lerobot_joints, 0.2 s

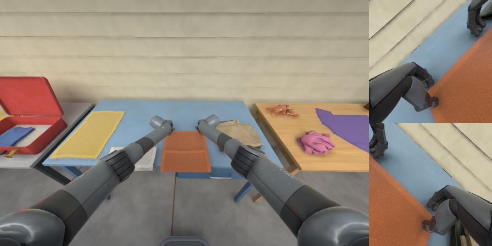R joints 57 11 -55 26 41 -31 25, 768 -127 839, 4 0 -100, 99 16 4, 34, tips 17 21 123, 26 72 125, 6 72 125, -15 72 121. L joints 53 12 -48 33 34 -33 25, 761 114 839, 6 -2 -100, -98 19 -6, 34, tips 17 -22 124, 26 -72 125, 6 -72 124, -15 -72 121. Torso joints 748. Base. Head 0 43. Camera 129 0 1509, 73 0 -68, 0 -100 0
{"right_j1.pos": 57.4, "right_j2.pos": 10.7, "right_j3.pos": -54.7, "right_j4.pos": 25.8, "right_j5.pos": 41.5, "right_j6.pos": -30.8, "right_j7.pos": 25.4, "right_grip.pos": 36, "right_thumb_x.pos": 16.7, "right_thumb_y.pos": 21.4, "right_thumb_z.pos": 123.5, "right_index_x.pos": 25.8, "right_index_y.pos": 71.8, "right_index_z.pos": 124.8, "right_middle_x.pos": 5.6, "right_middle_y.pos": 72.4, "right_middle_z.pos": 124.6, "right_ring_x.pos": -14.8, "right_ring_y.pos": 72.0, "right_ring_z.pos": 121.1, "left_j1.pos": 53.1, "left_j2.pos": 11.9, "left_j3.pos": -48.5, "left_j4.pos": 33.2, "left_j5.pos": 34.0, "left_j6.pos": -32.7, "left_j7.pos": 25.4, "left_grip.pos": 35, "left_thumb_x.pos": 16.6, "left_thumb_y.pos": -21.9, "left_thumb_z.pos": 123.9, "left_index_x.pos": 25.8, "left_index_y.pos": -72.3, "left_index_z.pos": 124.6, "left_middle_x.pos": 5.6, "left_middle_y.pos": -71.8, "left_middle_z.pos": 124.5, "left_ring_x.pos": -14.9, "left_ring_y.pos": -72.2, "left_ring_z.pos": 120.6, "t1.pos": 748.3, "forward.pos": 0.0, "left.pos": 0.0, "turn_left.pos": 0.0, "pan.pos": 0.0, "tilt.pos": 43.0}

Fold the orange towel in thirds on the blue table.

{"right_j1.pos": 58.7, "right_j2.pos": 8.6, "right_j3.pos": -55.6, "right_j4.pos": 21.2, "right_j5.pos": 44.3, "right_j6.pos": -28.8, "right_j7.pos": 23.3, "right_grip.pos": 25, "right_thumb_x.pos": 17.5, "right_thumb_y.pos": 26.4, "right_thumb_z.pos": 123.5, "right_index_x.pos": 24.8, "right_index_y.pos": 66.8, "right_index_z.pos": 124.8, "right_middle_x.pos": 5.6, "right_middle_y.pos": 67.4, "right_middle_z.pos": 124.6, "right_ring_x.pos": -14.8, "right_ring_y.pos": 67.0, "right_ring_z.pos": 121.1, "left_j1.pos": 53.5, "left_j2.pos": 11.1, "left_j3.pos": -48.8, "left_j4.pos": 31.1, "left_j5.pos": 34.8, "left_j6.pos": -31.4, "left_j7.pos": 24.9, "left_grip.pos": 24, "left_thumb_x.pos": 16.6, "left_thumb_y.pos": -27.9, "left_thumb_z.pos": 123.9, "left_index_x.pos": 25.8, "left_index_y.pos": -67.3, "left_index_z.pos": 124.6, "left_middle_x.pos": 5.6, "left_middle_y.pos": -66.8, "left_middle_z.pos": 124.5, "left_ring_x.pos": -14.8, "left_ring_y.pos": -68.2, "left_ring_z.pos": 120.6, "t1.pos": 747.7, "forward.pos": 0.0, "left.pos": 0.0, "turn_left.pos": 0.0, "pan.pos": 0.0, "tilt.pos": 43.0}
